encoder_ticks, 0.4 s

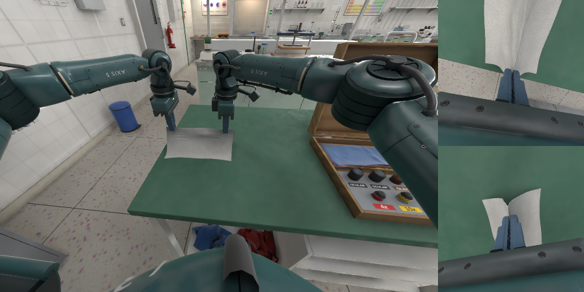R joints 106 -2 -104 52 -70 87 -40, 554 28 891, 4 0 -100, -100 -4 -3, 2. L joints 106 37 -101 78 -79 91 132, 548 222 892, 2 1 -100, -100 -3 -2, 2. Torso joints 244. Base. Head 6 40. Camera 114 8 1182, 76 8 -64, 10 -100 0
3254,2023,862,2645,1250,3043,1592,2,3251,2465,904,2934,1150,3085,3547,2,244,0,0,2048,2112,2504

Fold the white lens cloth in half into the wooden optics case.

3325,2058,885,2726,1250,3054,1649,0,3311,2486,929,2982,1152,3118,3573,4,244,0,0,2048,2113,2504
